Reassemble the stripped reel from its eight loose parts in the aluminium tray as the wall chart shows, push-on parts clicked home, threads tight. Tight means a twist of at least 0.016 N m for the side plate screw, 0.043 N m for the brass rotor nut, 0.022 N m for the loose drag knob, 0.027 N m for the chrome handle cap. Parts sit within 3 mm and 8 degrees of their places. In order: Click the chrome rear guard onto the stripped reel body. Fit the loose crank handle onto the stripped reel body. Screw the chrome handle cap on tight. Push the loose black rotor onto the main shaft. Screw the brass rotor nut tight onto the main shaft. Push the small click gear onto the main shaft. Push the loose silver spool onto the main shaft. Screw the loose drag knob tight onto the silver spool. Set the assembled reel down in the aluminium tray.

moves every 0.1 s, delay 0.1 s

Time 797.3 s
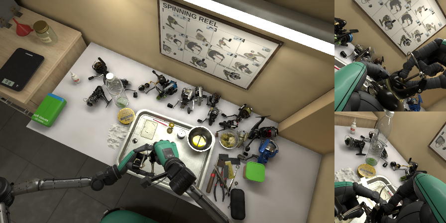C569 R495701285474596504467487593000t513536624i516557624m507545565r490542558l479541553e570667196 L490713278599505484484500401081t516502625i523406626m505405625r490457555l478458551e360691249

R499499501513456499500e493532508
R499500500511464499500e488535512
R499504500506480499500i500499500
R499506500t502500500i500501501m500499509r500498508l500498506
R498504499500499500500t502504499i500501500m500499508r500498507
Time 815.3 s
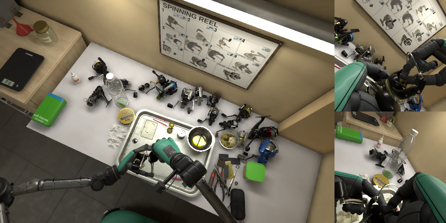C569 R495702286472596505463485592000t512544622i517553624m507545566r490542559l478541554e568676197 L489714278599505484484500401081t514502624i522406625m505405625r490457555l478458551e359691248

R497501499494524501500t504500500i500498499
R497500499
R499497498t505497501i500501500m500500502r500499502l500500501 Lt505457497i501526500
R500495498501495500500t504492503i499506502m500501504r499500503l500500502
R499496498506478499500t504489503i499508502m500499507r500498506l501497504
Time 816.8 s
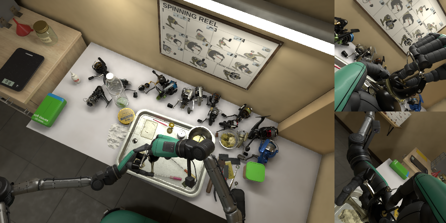C569 R495702286472596505406472519006t515532625i515562627m507543574r490540566l479539559e559683207 L489714279599506485485499401081t515502625i523407626m506405625r490457555l478458551e359692249

hold
R499503500498506500500m500500497r500500497l501500497
R499503499493522501500m500500497r500500497
R499503499489537501500m500500497r500500497l500500498
R500503498488545502500
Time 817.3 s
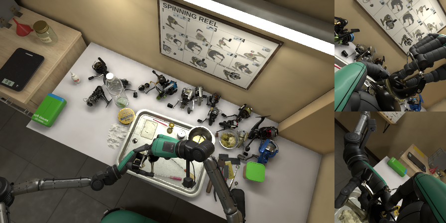C569 R495702286472596504411473538006t513531625i516561626m507544570r490540562l479539556e563683202 L489714279599505484484499401081t515502625i523407626m505405625r490457555l478458551e359691249

R499503498488545502500m500500498r500501498l500501498e519484479
R498503498488545502500
R497503499487544502500
R497503498488544503500
R497503498490537502500
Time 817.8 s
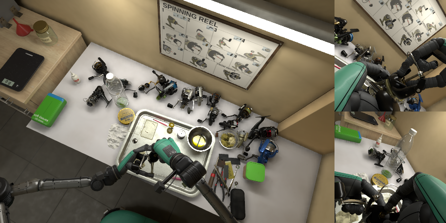C569 R495702286473596504464486592004t508532624i517559626m507544567r490541560l479540554e569675197 L489714278599505484484500401081t515503625i523407626m505406625r490457555l478458551e359691248

R497503498494522501500
hold
R497503499500502500500
hold
hold
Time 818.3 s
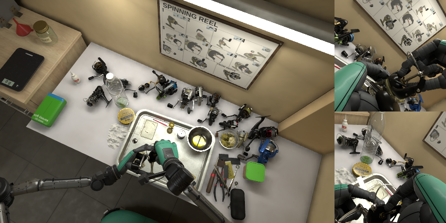C569 R495702286473596505490492599005t509531624i516560626m507544567r490541560l479540554e568674198 L489714278599505485485500401081t515503625i523407626m505406625r490457555l478458551e359691248

R498499497
R499496497501497500500t507507499i500494498m500500501r500500501l500500501
R499496497505482499500t506504500i499497499m500500502r500500502l500499502
R499498498510464498500t503499501i500501500m499501504r500498504l501498503
R500500499513454498500t501497501i499504501m499501504l501498503
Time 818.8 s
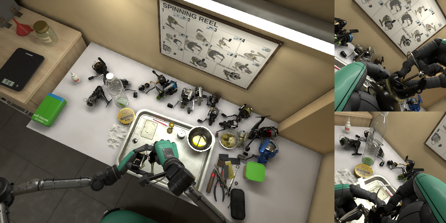C569 R495701285473596505475488596000t514536624i516557625m507544569r490541561l479540555e569675197 L490713278599505484484500401081t515503625i524407626m506406625r490457555l478458551e360691249

R501500500514452498500i499504501r500499503
R500500501514451498500t500499500i499503500m500500502l500500502
R500500500514448497500m500500502
R499501500512455498500i500501500r500501501e479507524
R498503500508474499500i500499500m500499501r500501501l500501501
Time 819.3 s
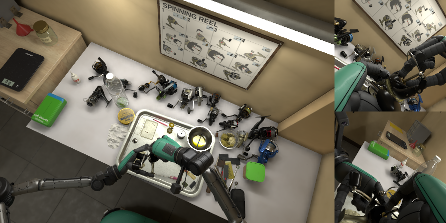C569 R495701285473596505412474540004t515533625i515561625m506544573r491539565l479538559e562682204 L490713278599505484484500401081t515503625i524407626m506406625r490457555l478458551e360691249

R498504500t500504500i500496500m500499501
Rt500504499i500497499 Lt505457496i499525499
Rt500510497i501492497m500500498r499500499l500500499
Rt501517494i502486495m500500497r500500497l500500497
Rm500500497
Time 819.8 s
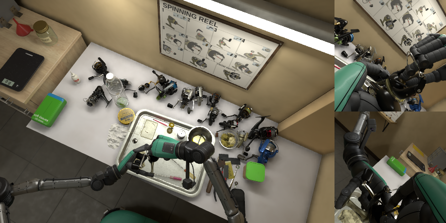C569 R495702285473596505407472526000t515538623i516555624m506544573r490540565l479539559e561682205 L489714278599506485485500401081t516502625i523407626m505406625r490457555l478458551e359691249

Rt501509497i501492497m500500497r500500497l501500497
R499503499499503500500t502510497i502492497m500500497r500500497l501501498
R499504499497508500500t502511496i502491496m500500497l501501498 Lt502457497
R499504499495518501500t503513496i502490496m500500497r500500497l500500498
R499504499492530501500t502514495i501489495m500500497l500500498
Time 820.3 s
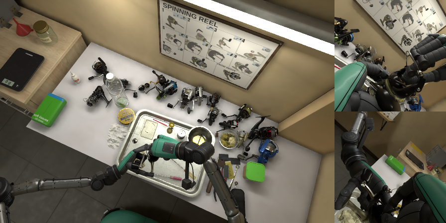C569 R495702285473596505410473533000t515540623i517554624m506544568r490540561l479540555e562682203 L489714278599505485485499401081t516502625i523407625m505406625r490457555l478458551e359692249

R499503499489539502500t503515494i502488495m500500497r500501498
R499503499488543502500t503516494i502487495m500500497r500501498l500501498
R498502499488543502500
R498502499489542502500e507481494
R498502499489542502500t507516494m500501498r499501499l500501499
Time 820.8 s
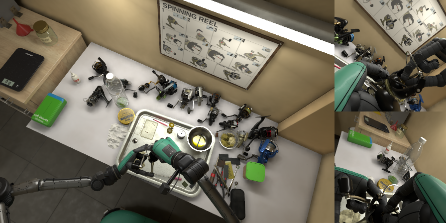C569 R495702286473596504451482586000t512540623i517552623m506544564r491541557l479541552e569676197 L489714278599505485485499401081t516502625i522407625m505406625r490457555l478458551e359692249

R498503499489542502500t507515495i501491496 Lt502457496
R498502499491535502500t507513496i501492497
R498502499495520501500t508512496i501494497r500501499
Rt508510496i501495498
Rt509508497i501497499r500501499
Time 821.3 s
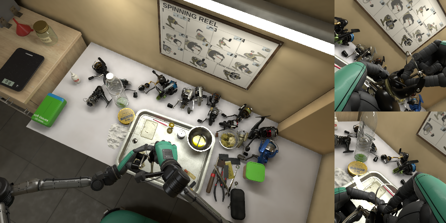C569 R495702286472596505502495600000t512541623i517552623m506545563r490542556l478542551e567672199 L489714278599505485485499401081t515502625i522406625m505406625r490457555l478458551e359692248

Rt509509497i501495499
Rt509513495i501492497 Lt501457497
Rt508514495i501491496
Rt507511496i501493497
R498501499t503504499i501498499
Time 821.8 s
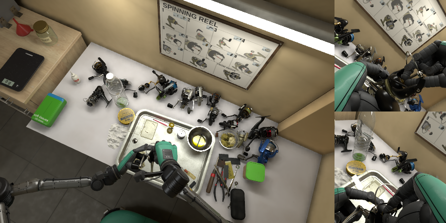C569 R495702286472596505502495600000t513540623i517552623m506545562r490543556l478542551e567672199 L489714279599505485485499401081t515502625i522407625m505406625r490457555l478458551e359692248

R499499499t500499500i500501500
R499498499t500499500i500502501
R500497499500498499500t501499500i500502501
R499497499505482499500t502499500i500501500
R499498500510464498500
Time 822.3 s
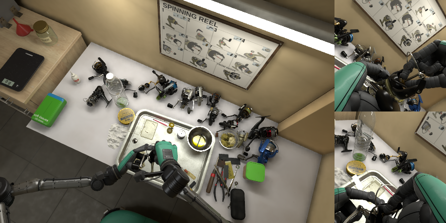C569 R495701285473596504499495600000t512537624i517555624m506545562r490543556l478542551e568672199 L490713278599505484484500401081t514502625i523407625m505406625r490457555l478458551e360691249

R501500500513454498500
R502500500514452498500t501501499
R501499501514451498500
R500499501514450498500t501501499e483523517
R499500500512456499500t500501500
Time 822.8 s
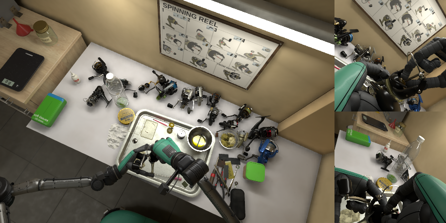C569 R495701285474596504429478566000t513537623i517555624m506545562r490543556l478542551e566680200 L490713278599505484484500401081t514502625i523407626m506406625r490457555l478458551e360691249

R499503499508474500500
R498504500503490500500t502500502i499502502m500499512r500498510l501497509
R499503499t502500500i499502500m500499511l501498508
Rt502503499i500498499m500500506r500499505l500499504 Lt504457497
Rt501500500i499501500m500500503r500500503l500500502
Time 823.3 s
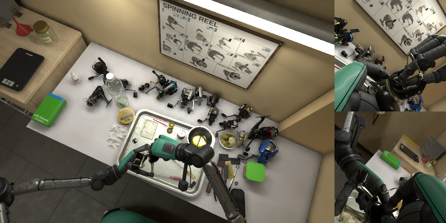C569 R495702285473596505411473538000t514537624i516556624m506543572r490541565l479539558e562683203 L490714278599505484484500401081t513502624i523407625m505406625r490457555l478458551e359691249

Rt501499501i500500501
Ri499501501r500500502
Ri500500501m500501502
Lt505457497
Rt501498501
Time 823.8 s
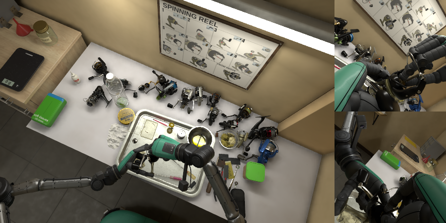C569 R495702285472596505412473538000t514537624i516557626m506543574r490541566l479539560e562683203 L490713278599505485485500401081t514502625i523407625m505406625r490457555l478458551e359691249

Rt502498501m499500501
R499503499499505500500
R500503499497511500500t502498501
R500503499494523501500
R499503499491533501500m500501499
